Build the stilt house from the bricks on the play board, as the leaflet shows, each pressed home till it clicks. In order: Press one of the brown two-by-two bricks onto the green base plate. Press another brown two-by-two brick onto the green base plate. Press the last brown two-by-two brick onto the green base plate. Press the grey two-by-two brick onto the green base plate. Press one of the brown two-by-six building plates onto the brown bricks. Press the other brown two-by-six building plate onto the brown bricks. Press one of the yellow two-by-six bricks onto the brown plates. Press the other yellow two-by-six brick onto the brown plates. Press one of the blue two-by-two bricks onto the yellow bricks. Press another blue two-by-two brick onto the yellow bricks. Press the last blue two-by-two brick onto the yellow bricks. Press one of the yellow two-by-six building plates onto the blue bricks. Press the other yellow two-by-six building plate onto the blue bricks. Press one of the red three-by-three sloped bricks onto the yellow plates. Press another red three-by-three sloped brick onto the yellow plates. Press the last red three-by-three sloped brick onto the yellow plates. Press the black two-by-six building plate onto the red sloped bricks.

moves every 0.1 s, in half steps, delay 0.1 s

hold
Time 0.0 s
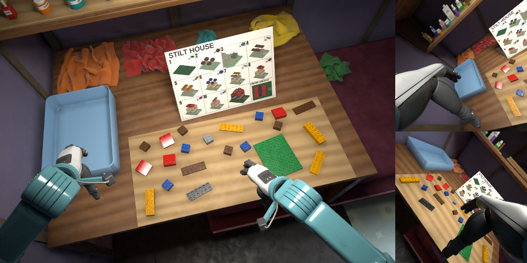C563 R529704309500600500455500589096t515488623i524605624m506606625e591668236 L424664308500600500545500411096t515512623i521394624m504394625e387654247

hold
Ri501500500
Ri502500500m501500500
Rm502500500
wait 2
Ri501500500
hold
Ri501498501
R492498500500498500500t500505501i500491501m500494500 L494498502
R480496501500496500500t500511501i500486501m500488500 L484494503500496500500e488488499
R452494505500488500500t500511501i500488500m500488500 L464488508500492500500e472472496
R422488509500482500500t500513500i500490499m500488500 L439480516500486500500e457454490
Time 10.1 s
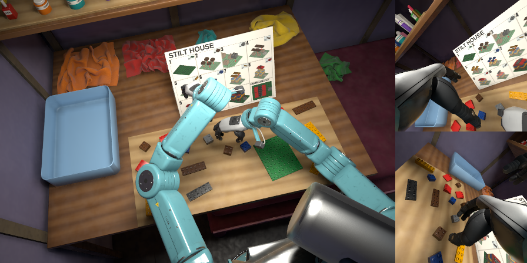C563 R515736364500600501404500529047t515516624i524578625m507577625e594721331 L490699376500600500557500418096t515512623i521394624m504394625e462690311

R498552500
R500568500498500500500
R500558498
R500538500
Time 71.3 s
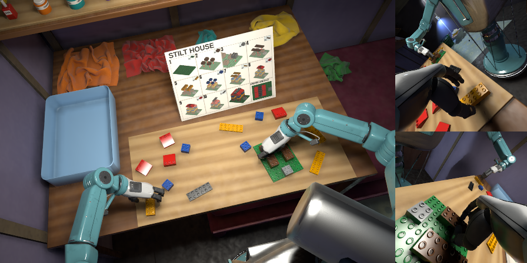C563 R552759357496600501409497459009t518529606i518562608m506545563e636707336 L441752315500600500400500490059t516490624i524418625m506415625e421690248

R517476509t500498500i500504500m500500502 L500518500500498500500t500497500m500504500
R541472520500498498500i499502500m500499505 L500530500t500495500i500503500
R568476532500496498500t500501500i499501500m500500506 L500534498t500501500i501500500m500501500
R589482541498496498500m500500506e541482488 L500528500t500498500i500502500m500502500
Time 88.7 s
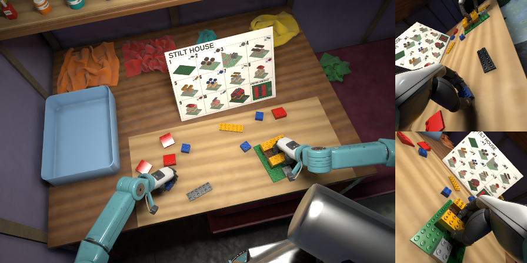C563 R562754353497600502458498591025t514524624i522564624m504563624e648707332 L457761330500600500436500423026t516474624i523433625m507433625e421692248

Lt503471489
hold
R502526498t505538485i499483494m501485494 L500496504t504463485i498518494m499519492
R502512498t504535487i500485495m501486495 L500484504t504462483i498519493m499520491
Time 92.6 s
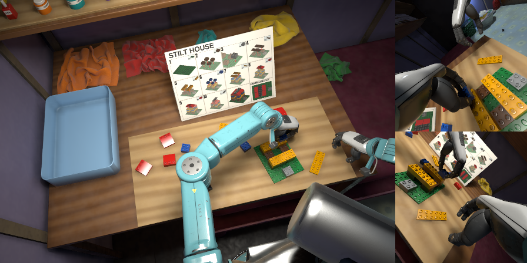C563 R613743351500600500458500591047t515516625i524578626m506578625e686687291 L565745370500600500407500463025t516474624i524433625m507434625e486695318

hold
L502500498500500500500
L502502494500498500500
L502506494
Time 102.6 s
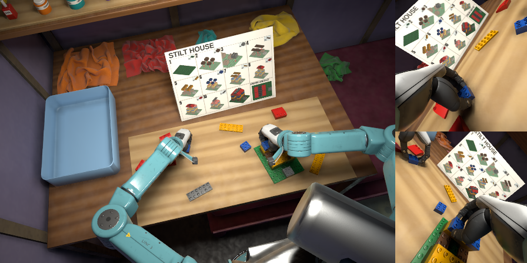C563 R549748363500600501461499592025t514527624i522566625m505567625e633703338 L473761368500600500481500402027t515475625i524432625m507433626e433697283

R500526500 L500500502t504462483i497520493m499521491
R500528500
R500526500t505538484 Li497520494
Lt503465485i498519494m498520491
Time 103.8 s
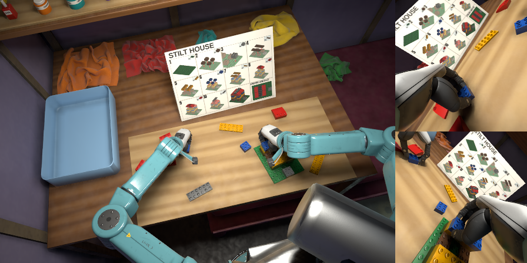C563 R549749363499600502461498592025t514526624i522565625m505566624e633704338 L473761368500600500481500402026t516473624i523432625m506433625e433697283

Lt502474491i499514496m500515494
Lt502472490i498514496
R500518500t505536486i499481494m500484494 L500496504t504464485i497518494m498519492
R500508500t505534486i499482494m500485494 L502484502t504462483i497519493m498520491
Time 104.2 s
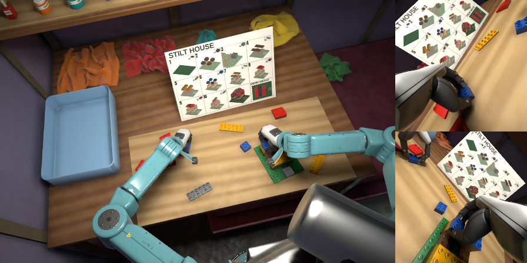C563 R549749363499600502461498592025t514526624i522565625m505566624e633704338 L473761368500600500481500402026t515474624i524433625m507433625e433697283

R500502500t502518495i499490497m500492497e502492502 L520472499500506500500
R500502500t499500500i499500500m500499500 L550464493500516500500t504462483
R500500500t499499500i499501500m500501500 L584464489500524500500e513480525
Rt500499500i500501500m500501500 L607466486500530500500
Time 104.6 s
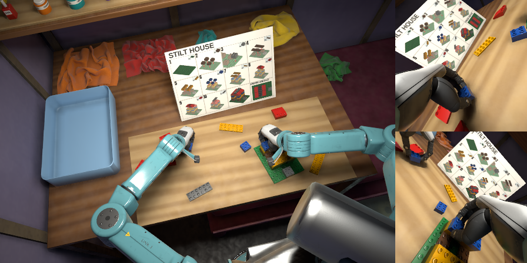C563 R549749363500600501461499592027t514525624i523566625m505567624e633703339 L478756368500600500476500403025t515473624i524433625m506433625e433695284

R500496500t500499500i500502500m500502500 L619468483498536500500
R500486500t500498500i500502500m500502500 L621468483498538500500
R506470502500498502500t500491500i500509500m500509500 L621468483500536500500
R520456503500494500500i501509500m500509500 L621470483500536500500e547486551
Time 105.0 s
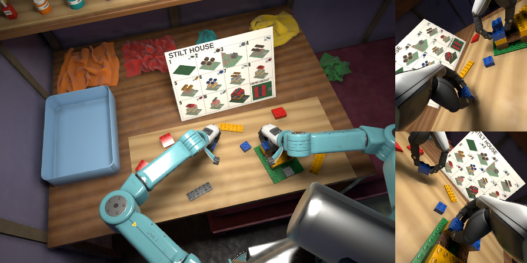C563 R549747363500600501461499592032t514522624i522569625m505569625e633702339 L502748364500600499453499412025t515473624i524433625m506433625e439692292

R547452509500486500500t501494500m501507500 L621470483500536498500e555484553
R577460516500480500500 L621470483500536498500e561486553
R597468518498474500500t501500500 L623476481500538500500e569492552
R603470518498472500500 L623482481500538500500e577496550
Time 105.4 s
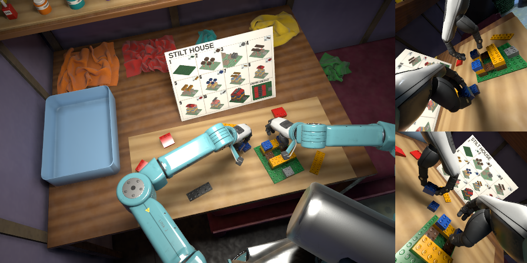C563 R559738365500600501453499588048t515515624i523577625m506578625e644697336 L528742361500600500431500428025t515473624i524433625m506433625e450689304

R597474518500474500500 L623490483500536498500e585500547
R583480515500478500500 L623498483500536498500e591506543
R559490513498484498500 L613510483500534500500e590512535
R533496508t500501500 L597522486500530500500e582518525
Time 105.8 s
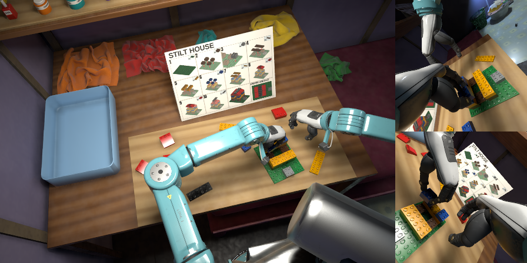C563 R579733368500600501437499578048t515515624i523578625m506578625e663692325 L554739357500600500414499449025t515473624i524433625m506433625e468689314

R514504503500496500500 L572526490500522498500
R504506500 L540524494500512498500
R500506500 L516516497
L504510500500502500500
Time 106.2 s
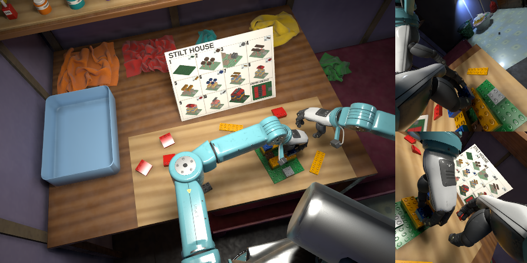C563 R584733369500600500434500575047t515516624i523578625m506578625e667692322 L570744355500600499407499464025t515473624i524433625m506433625e482693318

L500506500
L500504500
hold
hold
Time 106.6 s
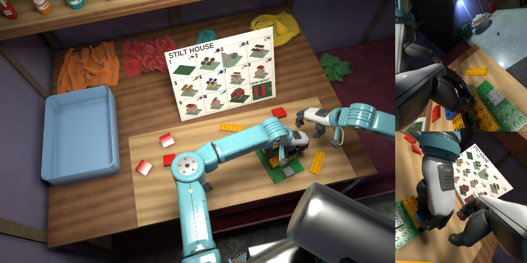C563 R584733369500600500434500575047t515516624i523578625m506578625e667692322 L571745354500600499406499465025t515473624i524433625m506433625e483694318

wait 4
L500500498
hold
hold
hold
L504504498500494500500
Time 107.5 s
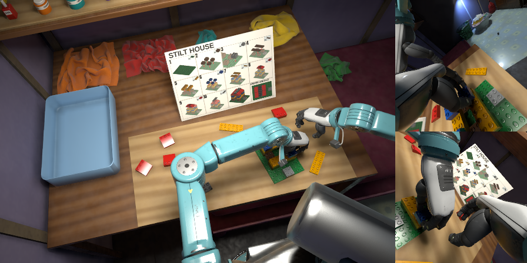C563 R584733369500600500434500575047t515516624i523578625m506578625e667692322 L571746354500600499406499465025t515473624i524433625m506433625e482694318

L506508498500490498500
L506510498
L502508502
L500504502
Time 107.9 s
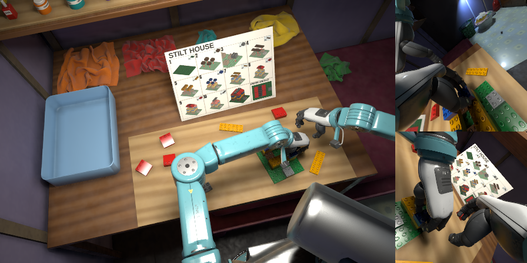C563 R584733369500600500434500575047t515516624i523578625m506578625e667692322 L571747354500600499408500461025t515473624i524433625m506433625e483694318

L498502502
L496502500
L496502498
L500502496
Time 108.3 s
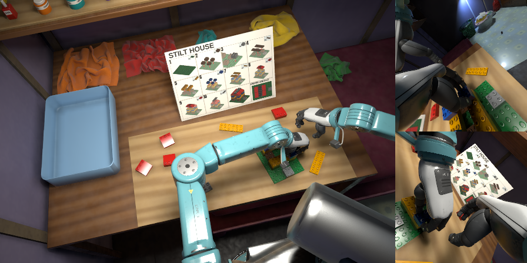C563 R584733369500600500434500575047t515516624i523578625m506578625e667692322 L571747354501600499408500461025t515473624i524433625m506433625e482695317

L504502496
L504502498
L500504502
L500510502
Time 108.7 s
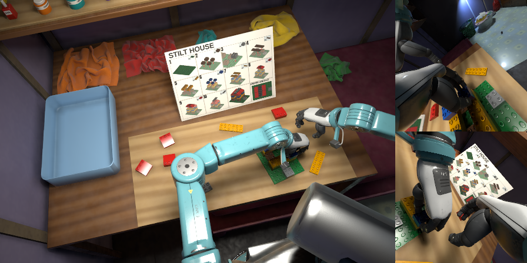C563 R584733369500600500434500575047t515516624i523578625m506578625e667692322 L571747353501600499408500461025t515473624i524433625m506433625e482695317

L500518502
L500524502
L498528502
L498526502500500502500
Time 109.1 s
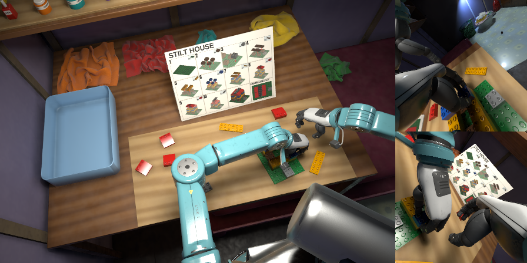C563 R583733369500600500434500575047t515516624i523578625m506578625e666692322 L572748354501600499408501461025t515474624i524434625m506434625e483696317

hold
hold
L498514500t504464485i498516495m499517493
L498504500t503473491i498512497m500513495
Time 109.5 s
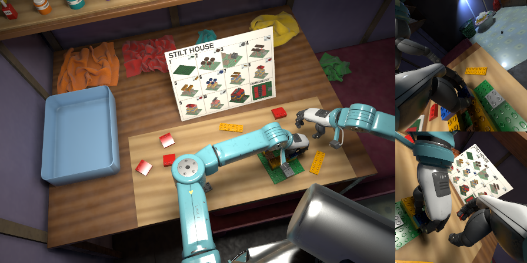C563 R583733369500600500434500575047t515516624i523578625m506578625e666692322 L572749354501600500408501461025t515474624i524434624m506435625e483696317

L498500502t501491498i499504499m500505499
L498500502t500501500i500500499m500500499
Lt500501500i500499500m500499500
L500498500t500501500i500499500m500499500
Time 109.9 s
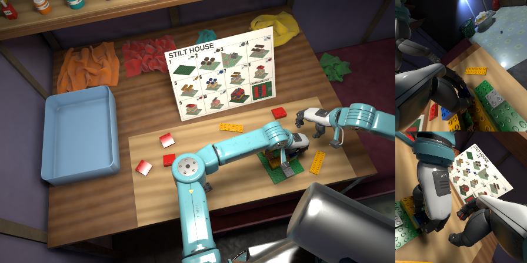C563 R584733369500600500434500575047t515516624i523578625m506578625e667692322 L571748354500600499408500461028t515476624i524433625m506433625e483695317

L500488500t500502500i500498500m500498500
L496474498t500506500i500494500m500495500e494480500
L477464491t500510500i500489501m500490500e474474498
R498502498 L453464483t500507500i500491501e447476489
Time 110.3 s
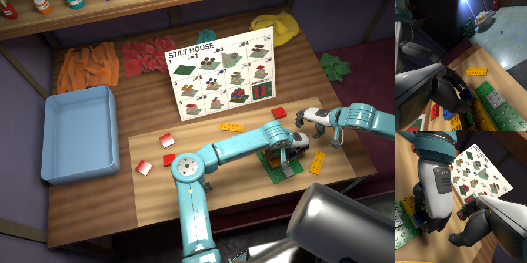C563 R584733369500600500434500575047t515516624i523578625m506578625e667692322 L571746354500600500408500461033t515479624i524430625m506431625e482694317

R486504499500504500500 L420478473t500503500i500496500e419486477
R468506500500506500500 L396492464e398494462
R434510498500512500500 L383502459e389500450
R404516498500518500500 L381506457e392502440
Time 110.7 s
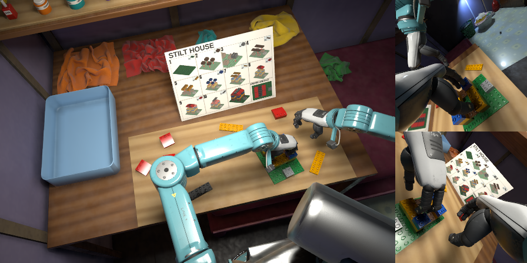C563 R581734369500600500436500576047t515516624i523578625m506578625e664692324 L556740348500600500408500461048t515485624i524422625m506422625e466690313

R384520497500522498500 L381508457e398502430
R374520495500524500500 L383506457
R370520496502524500500 L383506457
R374528495502524500500e364516536 L381506457
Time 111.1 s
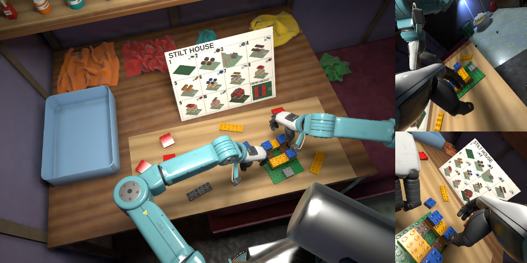C563 R557737368500600500448500585047t515516624i523578625m506578625e643696337 L531741339501600500408501461048t515485624i524423625m506422625e444691298

R394542496500520500500 L381506457
R420552497500516500500 L385506459
R452548499 L398506462500500502500e454488404
R478534499502504500500 L412506467
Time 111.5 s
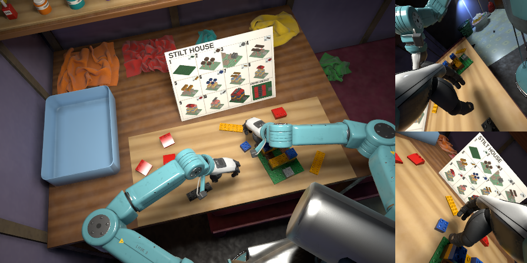C563 R535746367501600499462501592047t515516624i523578625m506578625e618701341 L506742330501600500408501461048t515485624i524423625m506422625e428691276

R494520500 L439502480
R498510500 L465502488
R500504502 L486502497
R500502500
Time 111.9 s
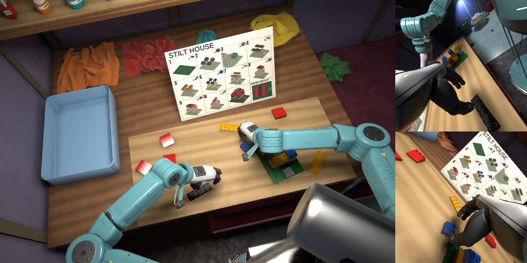C563 R531751367501600500463500593047t515516624i523578625m506578625e614703341 L492743325500600501408500461048t515485624i524423625m506422625e423689263

L500500500
hold
hold
R500498500500494502500
R500496502500488502500
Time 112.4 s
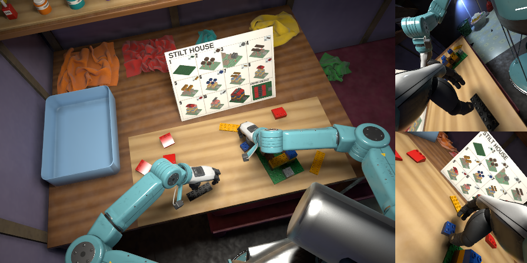C563 R531751367500600500463500593047t515516624i523578625m506578625e614703341 L492743325500600500408500461048t515485624i524423625m506422625e423689263

R500494502500478500500
R500494502500470500500
R500498502500476500500
R500502502500486500500
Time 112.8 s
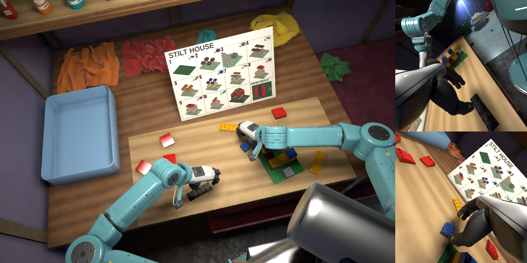C563 R531750368500600500448500585047t515516624i523578625m506578625e617703341 L492743325500600500408500461048t515485624i524423625m506422625e423689263

R500504502
R500506500
hold
R500504500
